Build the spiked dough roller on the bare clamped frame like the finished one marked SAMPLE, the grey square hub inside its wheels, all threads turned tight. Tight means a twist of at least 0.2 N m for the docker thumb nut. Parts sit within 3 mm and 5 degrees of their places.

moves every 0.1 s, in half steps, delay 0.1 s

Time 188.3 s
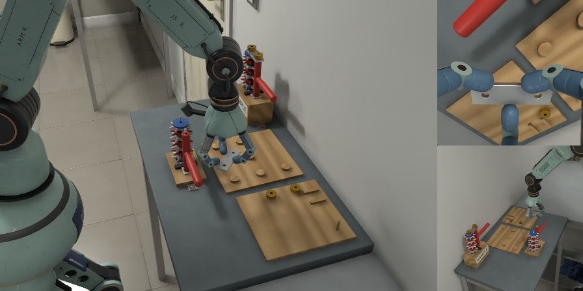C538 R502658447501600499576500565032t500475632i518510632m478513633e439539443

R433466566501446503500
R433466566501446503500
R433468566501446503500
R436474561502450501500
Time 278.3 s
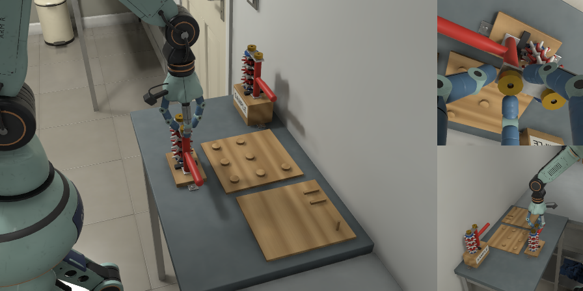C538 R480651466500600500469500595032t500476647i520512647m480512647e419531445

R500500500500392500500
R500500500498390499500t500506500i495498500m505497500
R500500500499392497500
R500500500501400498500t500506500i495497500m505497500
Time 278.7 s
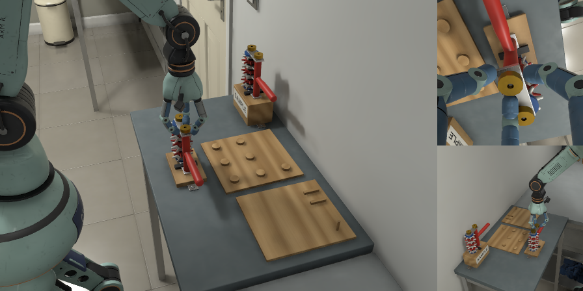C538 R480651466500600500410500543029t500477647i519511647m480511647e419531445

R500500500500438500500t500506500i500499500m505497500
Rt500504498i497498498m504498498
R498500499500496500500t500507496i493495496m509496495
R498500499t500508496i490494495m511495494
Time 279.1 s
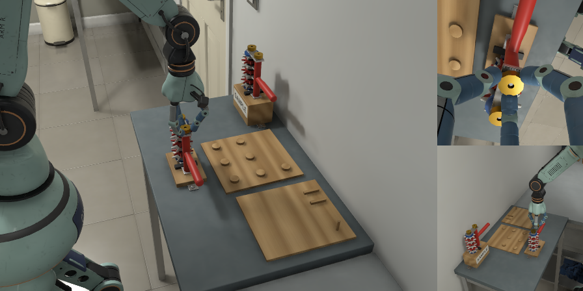C538 R480651466500600500400500496022t500482648i517510647m483509648e419531445

Ri491495496m510496495
R500500500500508500500t500509496i490494495m512496494
R498500499500546500500t500507496i492495496m510497495
R498498499500586500500
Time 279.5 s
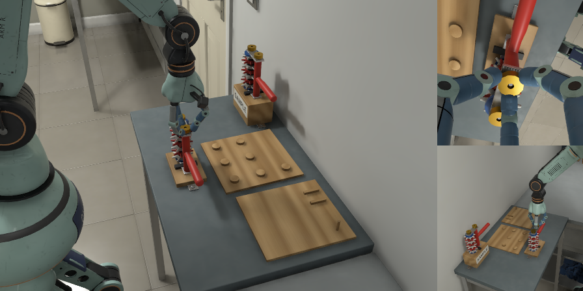C538 R480651466500600500400500497020t500482647i516509646m484508647e419531445

R498498499502606501500t500508497i490497496m509494496
R500498500502610501500t500508497i488499496m509491495
R500500500501610503500i487502496m508488495
R499500502501610503500t500509496i484504495m508485494
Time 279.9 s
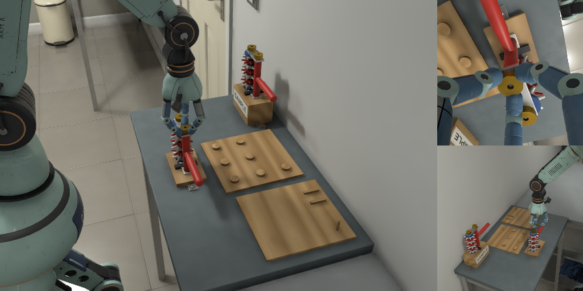C538 R480651466501600501423500564020t500483646i518504646m487514646e418530445

R499498502500610500500m507483493
R500500500500468500500m505482493
Rt500511495i488500495m504480493
Ri491500496
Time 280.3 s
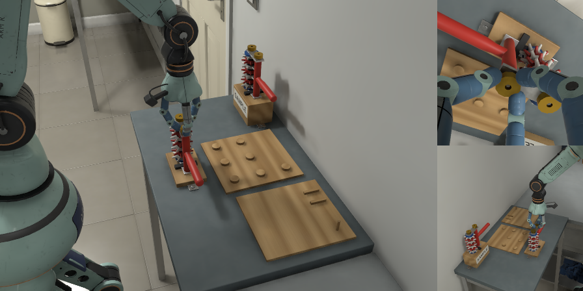C538 R479651466500600500459500591019t500482647i513508646m488514646e419531445

Ri494497497
hold
R509500501t500507497i497498498m506490496
Rt500501500i499500500m501498500
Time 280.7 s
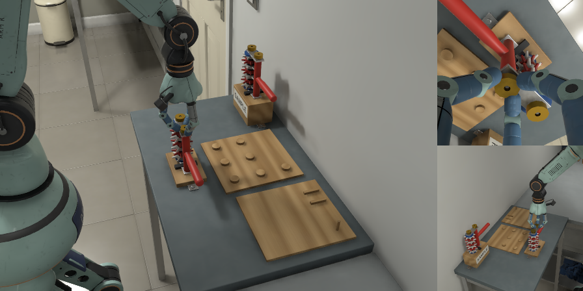C538 R479651466499600500443499582019t500482647i511510645m485512647e419531445

R511500502501490498500t500498500i501501500m498501500
R510500504499472497500t500496500i502502500m496501500
R506500501499458497500t500496500i502501499m495501500
R504500500499454497500t500497500i500500499m498501500
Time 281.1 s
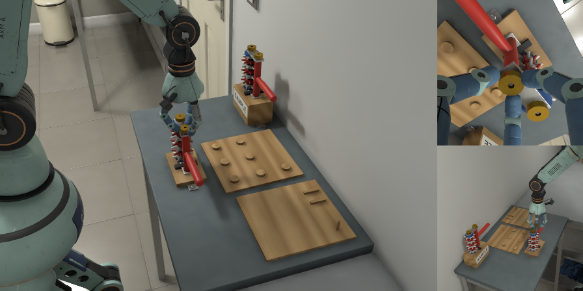C538 R481651466500600500433500574027t500479647i515513646m482514647e419531445

R504500500498460499500t500506500i502497501m503495500
R502500501500478500500t500506500i503497501
Rt500506499m504495499
Rt500506500m505496500
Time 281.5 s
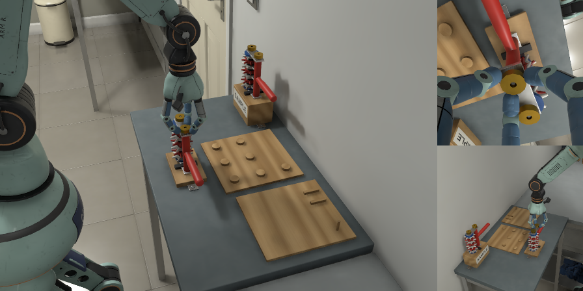C538 R481651466501600500418500557024t500482647i519513647m484510647e419531446

Rt500504500m500499500
Rt500505497i491493496m507495496
R501502498t500511493i483489491m515491490
Rt500517490i477485486m522487486
hold
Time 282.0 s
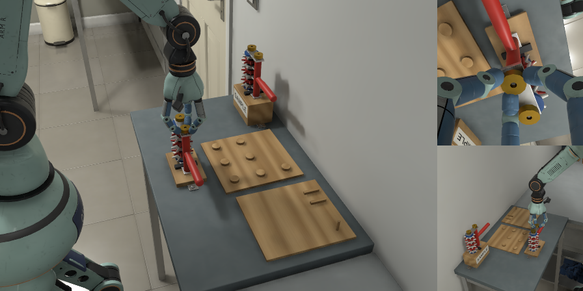C538 R481651466501600500418500557020t500485646i518512647m485509646e419531446

hold
R500498500500516500500t500515492m521489487
R500498500500530500500
R500500500500536500500
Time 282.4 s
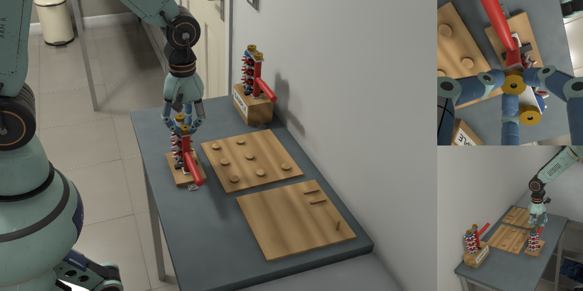C538 R481651466501600500421500561019t500485646i517512646m486509646e419531446

R501500498500538500500
R501498498500538500500i477489488m519488488
R500498500500536500500
R500500500500536500500i475492487m517487488
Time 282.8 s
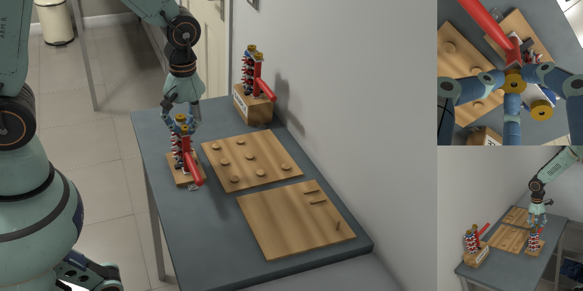C538 R481651466501600500440500580018t500486646i520509646m488510645e419531446

R498500499500538500500
R498498499502538501500i473495487m515486489
R498498499502536501500
R497500501500528500500i471498487m514485490
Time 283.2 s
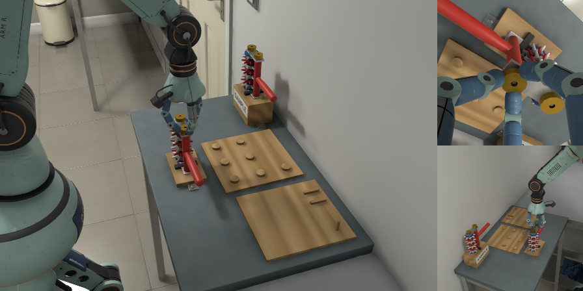C538 R481651466500600500464500593018t500486646i521506647m489510645e419531446

R496500502500518500500
R498500503500514500500t501515492i470500486m513484489
R499500502500514500500
R498500503500514500500t501515492i469501486m512483489
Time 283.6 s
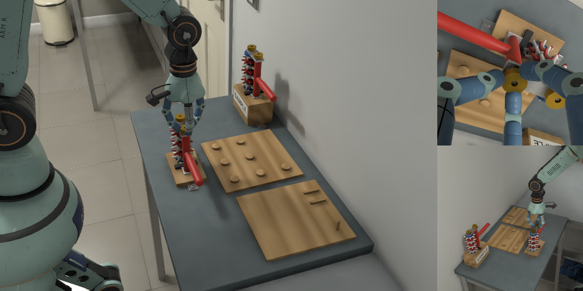C538 R481651466500600500479500598018t500486646i521506647m490510645e419531446

R498500503501514498500
R500500500500500500500
hold
hold
